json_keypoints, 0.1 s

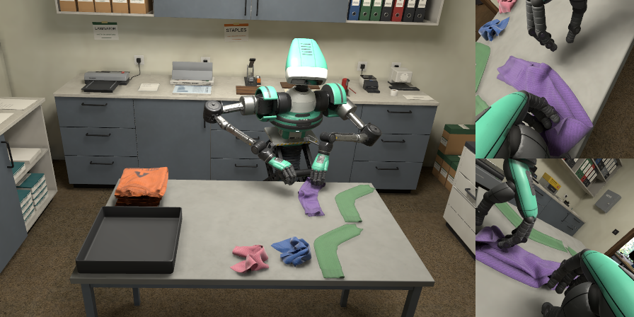R 475 -210 55, 29 25 -93, 69 61 38, 20, tips 15 29 124, 21 65 125, 4 65 125, -12 65 121, -28 68 110. L 441 -48 30, -14 13 -98, -72 67 19, 45, tips 15 -17 124, 21 -77 125, 4 -77 125, -13 -78 122, -27 -79 110. Base. Camera 2065 -936 1012, -86 25 -44, 26 96 3
{"right": {"points": [440.6, -240.3, 166.2, 460.8, -222.7, 47.5, 488.8, -197.8, 62.8], "thumb": [15.1, 29.5, 124.0], "index": [20.9, 64.9, 125.3], "middle": [3.8, 65.0, 125.1], "ring": [-12.4, 65.2, 121.3], "little": [-27.9, 67.6, 109.5]}, "left": {"points": [458.2, -63.7, 148.1, 417.4, -26.7, 36.6, 464.4, -70.1, 24.1], "thumb": [14.7, -17.0, 124.1], "index": [21.3, -77.1, 125.4], "middle": [3.7, -77.1, 125.1], "ring": [-12.9, -77.6, 121.7], "little": [-27.4, -79.4, 109.5]}, "base": [0.0, 0.0, 0.000]}

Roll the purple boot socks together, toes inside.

{"right": {"points": [440.5, -240.3, 166.2, 460.7, -222.8, 47.5, 488.8, -197.8, 62.9], "thumb": [15.3, 29.9, 124.4], "index": [20.9, 65.2, 125.7], "middle": [4.3, 65.2, 124.9], "ring": [-12.4, 65.7, 121.3], "little": [-27.9, 67.4, 109.5]}, "left": {"points": [446.5, -52.5, 146.5, 417.1, -26.1, 28.7, 464.1, -69.4, 24.7], "thumb": [14.7, -17.6, 124.1], "index": [21.3, -77.0, 125.4], "middle": [3.7, -77.0, 125.0], "ring": [-12.9, -76.6, 121.7], "little": [-27.4, -78.4, 109.5]}, "base": [-0.1, -0.1, 0.000]}
